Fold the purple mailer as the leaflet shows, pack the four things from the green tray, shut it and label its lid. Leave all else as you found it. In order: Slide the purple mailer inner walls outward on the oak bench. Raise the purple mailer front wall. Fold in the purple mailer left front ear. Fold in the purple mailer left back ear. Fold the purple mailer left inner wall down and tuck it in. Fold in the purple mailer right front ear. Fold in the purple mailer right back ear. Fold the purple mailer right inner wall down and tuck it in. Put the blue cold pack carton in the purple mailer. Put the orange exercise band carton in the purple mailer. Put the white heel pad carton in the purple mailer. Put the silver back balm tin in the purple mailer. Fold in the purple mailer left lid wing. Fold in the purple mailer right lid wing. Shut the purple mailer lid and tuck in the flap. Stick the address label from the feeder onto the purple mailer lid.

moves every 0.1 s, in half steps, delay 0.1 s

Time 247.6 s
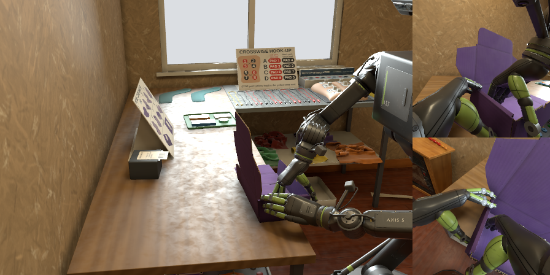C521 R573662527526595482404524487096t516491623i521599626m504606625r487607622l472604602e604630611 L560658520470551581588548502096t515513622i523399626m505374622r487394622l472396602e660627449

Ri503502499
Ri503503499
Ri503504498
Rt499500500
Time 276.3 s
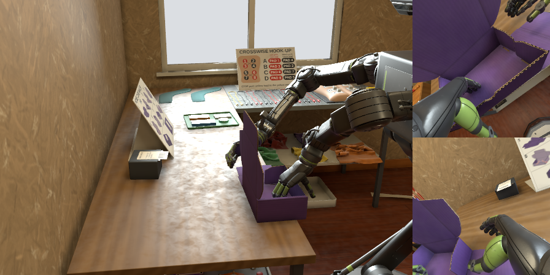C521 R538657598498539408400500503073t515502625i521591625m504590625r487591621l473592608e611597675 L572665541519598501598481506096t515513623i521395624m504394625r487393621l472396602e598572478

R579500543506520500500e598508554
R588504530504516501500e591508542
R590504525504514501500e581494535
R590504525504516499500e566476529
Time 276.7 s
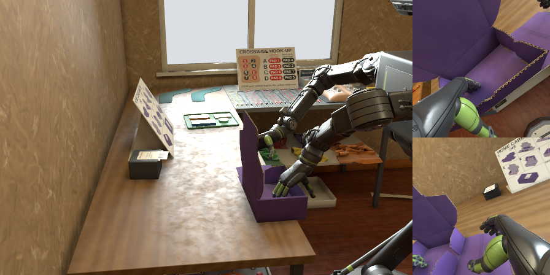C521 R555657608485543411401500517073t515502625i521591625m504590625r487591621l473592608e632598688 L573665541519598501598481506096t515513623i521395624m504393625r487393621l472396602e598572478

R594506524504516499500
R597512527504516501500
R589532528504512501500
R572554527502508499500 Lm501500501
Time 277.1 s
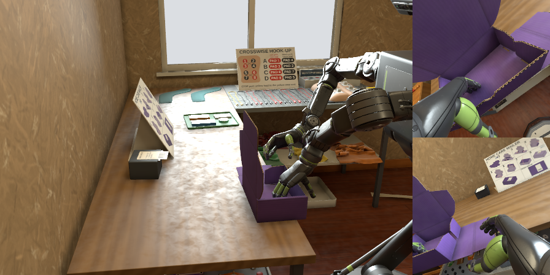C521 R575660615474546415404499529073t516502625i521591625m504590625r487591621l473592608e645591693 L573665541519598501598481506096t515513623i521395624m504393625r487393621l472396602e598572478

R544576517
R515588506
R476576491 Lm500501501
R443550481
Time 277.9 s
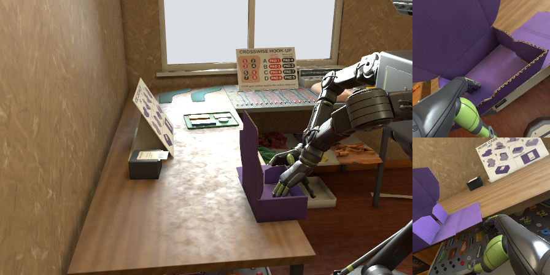C521 R575681615472547416405500532070t515502625i521588626m503588625r487591621l473592608e642606688 L573665541520598501598480506096t515513623i521395624m504393625r487393621l472396602e598572478

Ri501504500
Ri501505500m501505500 Lm500502502
Lm500503502
Ri500506499m501505499
R491494499m501505499 Lm500503502
Ri500506499 Lm500503503
Ri500507499
Rm501506500
Ri500504499m501503500r500498500l499498501 Lm500504502
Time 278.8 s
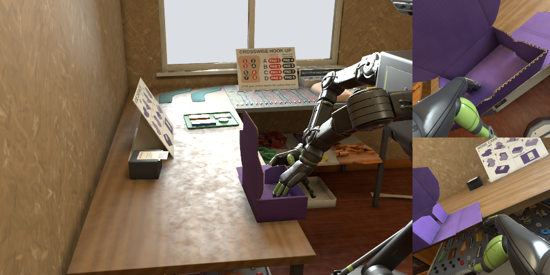C521 R575681615472547416405501532071t516503625i521589626m504589625r487591621l473592608e642606688 L573665541519598501598481506096t515513623i521395624m504393626r487393621l472396602e598572478

R494480500501498504500t499511500i500490500m500489500r500487500l499488501
R500458500502494506500i500489500
R499436498506484517500t500511500i500494500m501495500r500495500l500497499
R494426496511472532500t500503500i500496500m500497500r500497500l500499499 Lm501503501
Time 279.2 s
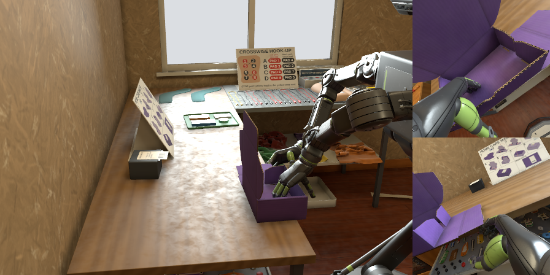C521 R575676615473547416404497529053t515512625i521580625m504580625r487580621l472580610e643603689 L572665541519598501598481506096t515513623i521395624m504394626r487393621l472396602e598572478

R485426486514464542500t500503500l500499500
R478432478514460544500t500502500
R475444475514460544500t501516497i500492499m500495499
R474458473514460544500t502526494i500487497m500492498
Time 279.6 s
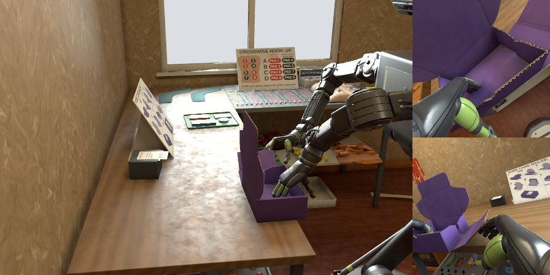C521 R571661613481548414406466502046t515516625i521577625m504578625r487578621l472580609e642597691 L572665541519598501598481506096t515513623i521395624m504394625r487393621l472396602e598572478

R475468468514458544500t500497500i500503500m500501500
R474470466512458544500i501509501m500504501e452508482
R476472466512458542500i501512502
R477476463512458542500i501507501 Lm500502502
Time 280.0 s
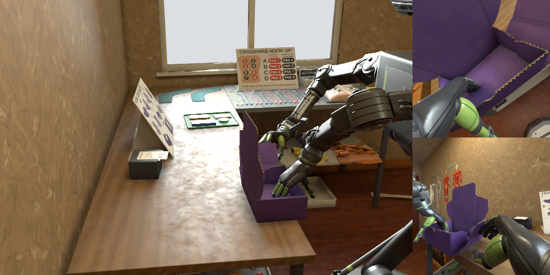C521 R566654606491551414426439472042t515520624i521575625m504577625r487578621l472580609e635599688 L572665541519598501598481506096t515513623i521395624m504394625r487393621l472396602e598572478

R479480461512458542500i500505501
R476480457510458543500
R473482456509458541500i500502500
R474484454509458541500i500501500
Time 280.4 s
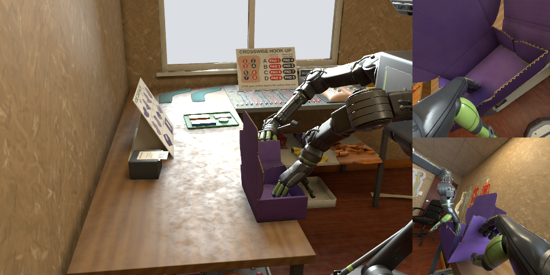C521 R561650598500556417461423449047t515516624i521580626m504577625r487578621l472580609e623601682 L572665541519598501598481506096t515513623i521395624m504394625r487393621l472396602e598572478

R474486454509456541500
R474488452507456540500i500500499
R479484454510468530500i500499500
R489476459518486515500i500499500
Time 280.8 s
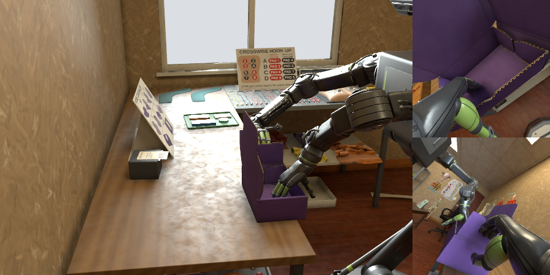C521 R556648589508561421503421439047t515516624i521579625m504577625r487578621l472580609e608603670 L572665541519598501598481506096t515513623i521395624m504394625r487393621l472396602e598572478

R491482461523498505500 Lm500501502
R486502456521500501500
R484518452528500501500i500501500
R490524457539502504500 Lm501501502
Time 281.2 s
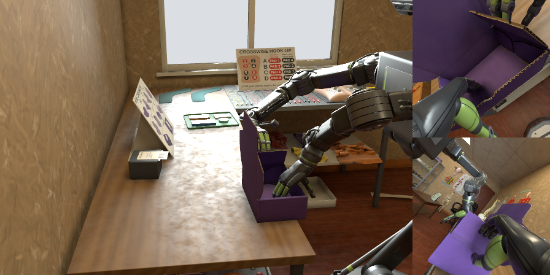C521 R553647581508573432509432428046t515516624i521577625m504577625r487578621l472580609e603599666 L573665541519598501598481506096t515513623i521395624m504394625r487393621l472396602e598572478

R497526465550502505500
R501526472557502507500e462428473
R503528476561500507500e457418457
R502534480561500507500i500499500
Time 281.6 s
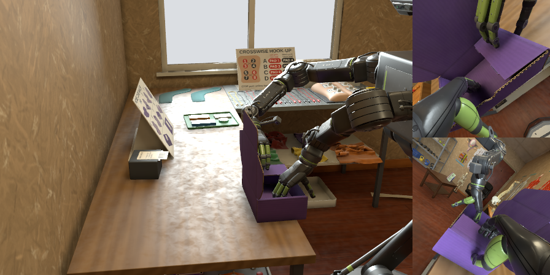C521 R552654575504593464511464407046t515516624i521578625m504577625r487578621l472580609e596588661 L572665541519598501598481506096t515513623i521395624m504394626r487393621l472396602e598572478

R502528487546502506500 Lm500501501
hold
Lm500500501
R501500502 L512516498501500489500m500500501
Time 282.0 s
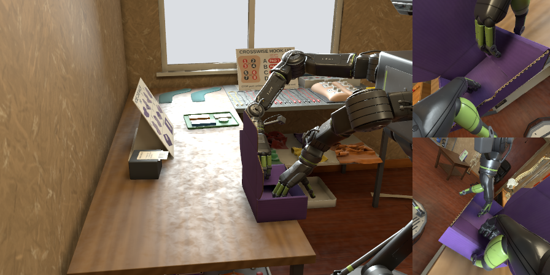C521 R553659574501599489511489401046t515516624i521577625m504578625r487578621l472580609e589576652 L572665541519598501598481506096t515513623i521395624m504394626r487393621l472396602e598572478

L511516496
Lm500500501
R500500500502500499500m501498500
Rt500503500m501499500r500497500l500497500
R503508501503500503500t500505500m500499500r500495500l500496500
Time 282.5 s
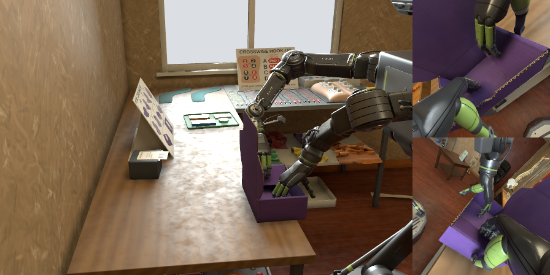C521 R552659574501599489511489401047t515516624i521578625m504579625r487578621l472580609e589576652 L572665541520598501598480506096t515513623i521395624m504394625r487393621l472396602e598572478

R503516503507500508500m499500500r500495500l500496500
R504522505509500510500t500504500r500495500l500495500
R503524503509500510500t500504500r500499500l500495500
R503524503508500510500m501500500r500501500l500495500
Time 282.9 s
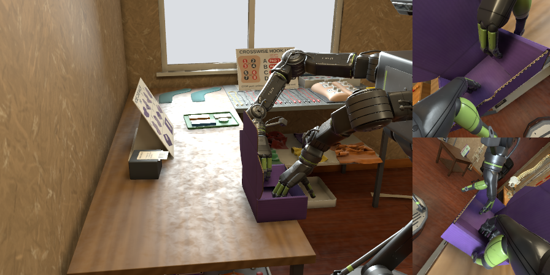C521 R553661575496600493511494401042t515521624i521578625m503579625r487573621l472575609e589575651 L573665541520598501598480506096t515513623i521395624m504393625r487393621l472396602e598572478

R502522506508500512500t500503500l500495500
R502514506506500511500t500504500l500495500
R502506506502500512500l500495500
R501502508499500511500t500504500l500495500
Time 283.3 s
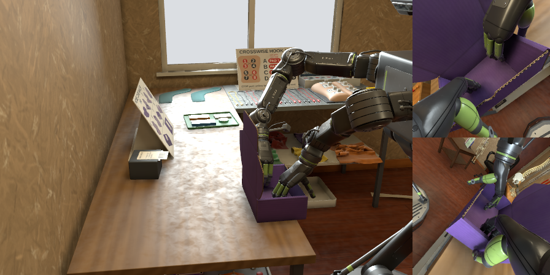C521 R553666576489599498512500401038t515525624i521578625m504579625r487574621l472568609e589574650 L572665541520598501598480506096t515513623i521395624m504394625r487393621l472396602e598572478

R501498508499500509500t500503500l500497500
R500494506500502506500t500503500l500500499
R500492506500502506500t500503500l501500499
R500492506499500504500t499503500
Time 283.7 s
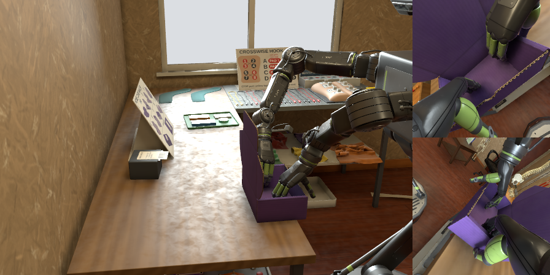C521 R553666578482598498512500401034t516529624i521578625m504579625r487574621l472566609e590573652 L572665541520598501598480506096t515513623i521395624m504394625r487393621l472396602e598572478

R501496504499500503500t499503500i500499500
Rt500503500l500500501
Rt500503500i500499500
Rt500503500
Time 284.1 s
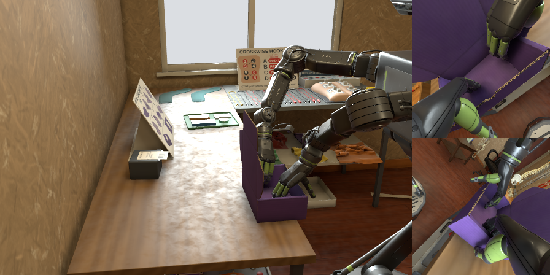C521 R553665578480598497512500401030t515533624i521579626m504579625r487574621l473568610e590572653 L572665541520598501598480506096t515513623i521395624m504394625r487393621l472396602e598572478

Rt500503500i500499500l500499499
Rt500503500
R500498500t500502499i500498500m500499500l500507500
Rt502516493i499489498m500495499r501498500l500507500
Rt504530485i499481496m500490497r501496499
Rt505534481i499479495m500489497r500495499
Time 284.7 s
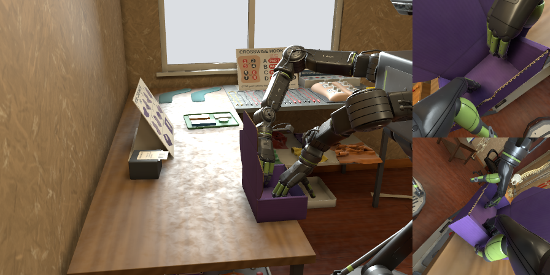C521 R552665579480598497511500401025t515538624i521577625m504577625r487574621l473573609e590572653 L572665541520598501598480506096t515513623i521395624m504394625r487393621l472396602e598572478

Rr500495499l500499500 Lm500500502
Rt504532483i500481496l500498500
Rr500495499
hold
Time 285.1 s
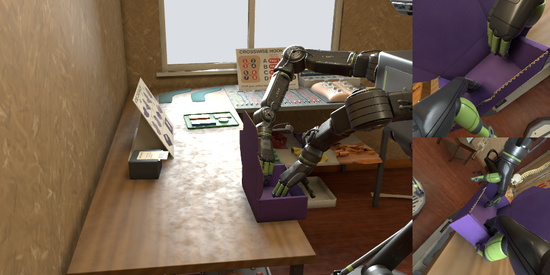C521 R552665579480598497511500401018t516541622i521574625m504573624r488572621l473574609e590572653 L572665541520598501598480506096t515513623i521395624m504394625r487393621l472396602e598572478

Rl500501500
Rt504529483m500496499r500498500
Rt504531483i499484496m500494499r500496500l500498500
Lm501500501
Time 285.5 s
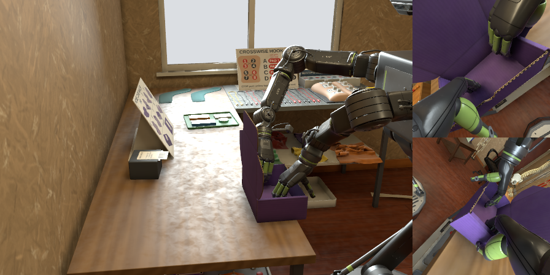C521 R552666580480598497511500401011t516544622i521569624m504570623r487569620l473574609e590572654 L572665541520598501598480506096t515513623i521395624m503394625r487393621l472396602e598572478

Rr501496499
Rt504528484i499487496m500495499r500497500l500498500 Lm503499501
Rl500498500
R503496489t503523488i500490497m500497499r500498500
R503500489t502519491i500493498m500499500r500497499l500499500 Lm503499501
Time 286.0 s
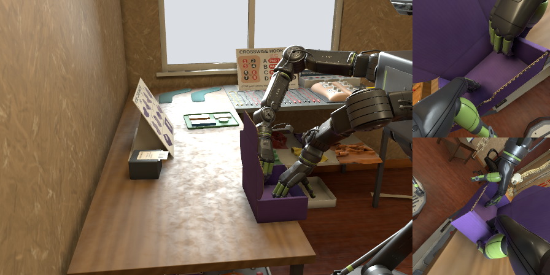C521 R552666580480598498511500401004t515547622i520565624m504566623r487566621l473570609e590572653 L572665541520598500598480507096t515513623i521395624m503394625r487393621l472396602e598572478

R503504491t501516493i500495499r500498500l500499500
R503508491t501514494i500496499m500501500 Lm504499501
R501510491t501513495i500497499r500499500
R501514491t501512495i500498499r501500500 Lm504499502
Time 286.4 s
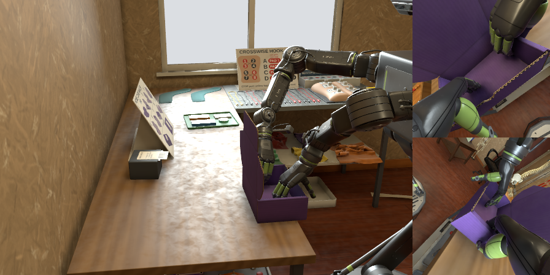C521 R552666580479598497511500401005t515546622i521565624m504567624r487566621l473569609e590573653 L573665541520598500598480507096t515513623i521395624m503393625r487393621l472396602e598572478

Rt501511496i500499500
hold
hold
R503504491t502511496
Rt502510496i500499500m500501501
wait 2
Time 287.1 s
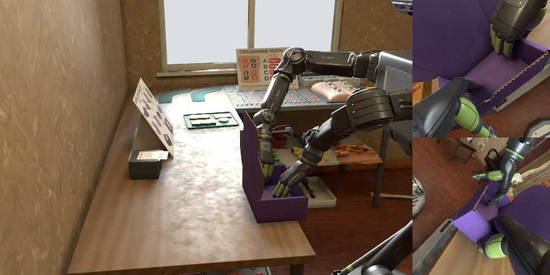C521 R552667579479598497511500401007t514545623i521566624m504568624r488566621l473569609e590574653 L572665541519598500598481507096t515513623i521395624m504394626r487393621l472396602e598572478

Lm504499501
hold
hold
Lm504498500
hold
hold
hold
hold
hold
Lm504499502
hold
hold
hold
hold
Lm504498501
hold
hold
hold
hold
hold
hold
hold
Rt502510496
hold
hold
hold
hold
hold
hold
hold
hold
Lm504497501
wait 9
Ri500498499
hold
hold
Ri500499500
hold
hold
hold
hold
L508510499
R504498492 L506480500503498491500
R504494492 L504444501503492491500e506456494
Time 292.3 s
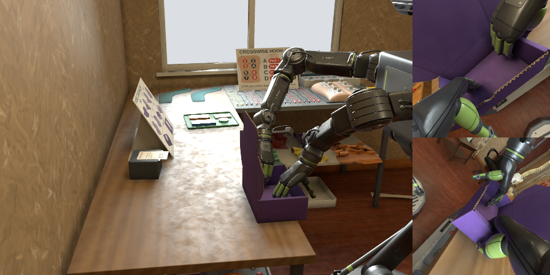C521 R552668579479598497511500401007t514545623i521566624m504568624r488566621l473569609e590574653 L573665541520598500598480507096t515513623i521395624m504393625r487393621l472396602e598572478

R503490495i500496499m500498500r500497499l500499500 L503416495m499501500e513438487
R504488499501500502500t502508497i500495499m500498499 L508408491m497503499e519438481
R504486499 L509410489e524442475
R502488499m500498499r500498499 L507416483500502500500m498501499
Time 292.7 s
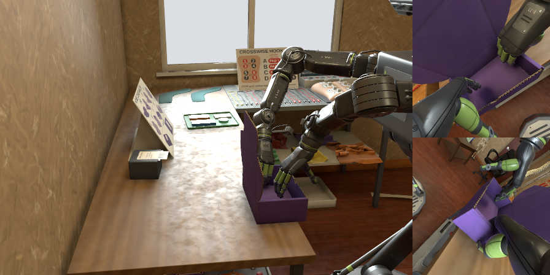C521 R552667578480598497512500401006t515547622i521567624m504568625r488567621l473568609e590572653 L573651540523597502597477511096t515513623i521395624m506393626r487393621l472396602e601561475

R501492496 L507444458502508506500m499500500
R499496490 L510474427502516512500
R499498485 L511490412503520516500
R501498485 L511492410504520518500
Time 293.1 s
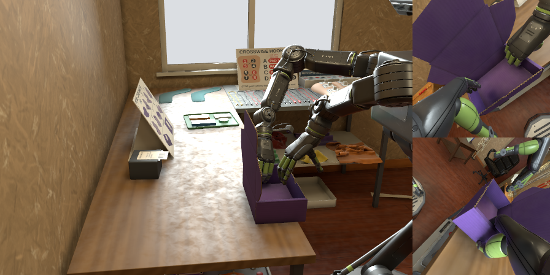C521 R552665578479598497511500401006t515547622i521567625m504568624r488567621l473568609e590571652 L575638531519598502598481505096t515513623i521395624m504394625r487393621l472396602e609554464

R502498487 L511490412504520518500e590526403
R499496490 L512490414503520516500e602546406
R499498492 L513492416503520516500e611554415
R501498489t501507498 L510492415503520516500e619552427
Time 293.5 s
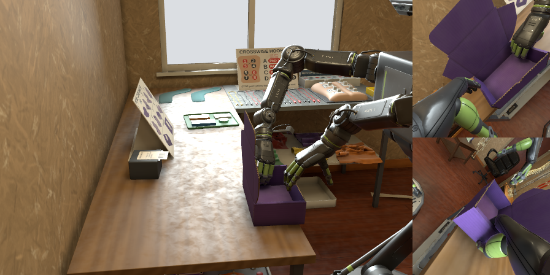C521 R552665575479598498511500401006t515547622i521567625m504568624r488567621l473568609e589571650 L576637512507600503599494489096t515513623i521395624m504394625r487393621l472396602e629560443

R501498489500502500500 L509490413504520518500e623550445
R499498490i500494499 L509490413504520518500e623538458
R499498492t501508497m500497500 L512492414503520516500e613534473
R499498490 L510490415503522516500e603534485
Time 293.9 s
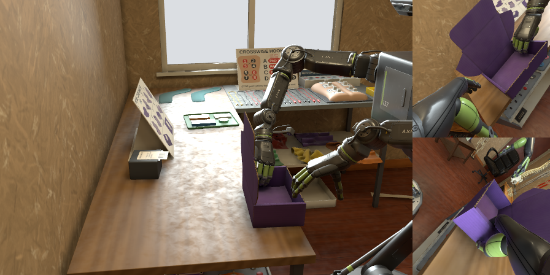C521 R551665573479598498511500401006t515547623i521567625m504568624r488567621l473568609e588571648 L578635494495600506596507474096t515513623i521395624m504394625r487393621l472396602e655570431

R499498490m500497499 L507492413501522516500
R499498492t501509497 L509492413501520516500
R499498492 L509490413501520516500
R499498492 L509490419503520516500
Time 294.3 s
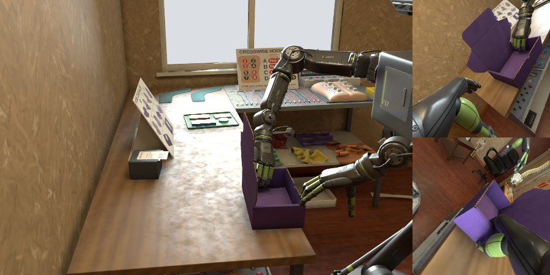C521 R551665570479598498511500401005t515547623i521567625m504567624r488567621l473568609e587571646 L579634475484598509590518460096t515513623i521395624m504394625r487393621l472396602e676577429

R501498496 L505494452501512510500
R502498499 L502496487
L501498504498502501500
hold
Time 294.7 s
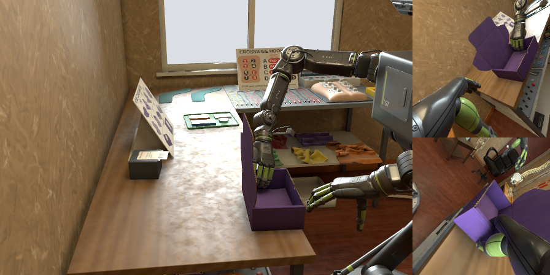C521 R551665569479598498510500401005t515547623i521567625m504567624r488567621l473568609e587571645 L580633464477597513584526453096t515513623i521395624m504394625r487393621l472396602e683579430

hold
hold
hold
R501496504
R502496506
